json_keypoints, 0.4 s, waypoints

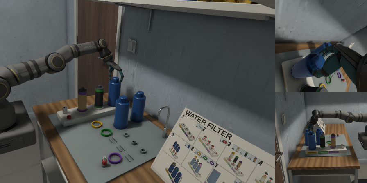R 663 91 220, 0 -1 -100, 52 -85 1, 55, tips 9 6 104, 20 73 105, 5 73 105. Base. Camera 66 -805 608, 61 69 -39, 78 -62 12
{"arm": {"points": [662.6, 91.7, 340.0, 643.3, 123.0, 219.8, 682.4, 59.2, 220.2], "thumb": [9.5, 5.7, 103.9], "index": [20.4, 73.5, 105.4], "middle": [5.2, 72.9, 105.2]}, "base": [0.0, 0.0, 0.000]}

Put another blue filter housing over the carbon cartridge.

{"arm": {"points": [662.6, 92.1, 346.6, 640.8, 120.3, 226.4, 684.9, 62.4, 226.8], "thumb": [11.6, 6.7, 104.8], "index": [20.0, 71.9, 105.4], "middle": [5.7, 72.3, 105.2]}, "base": [-0.1, -0.1, 0.000]}
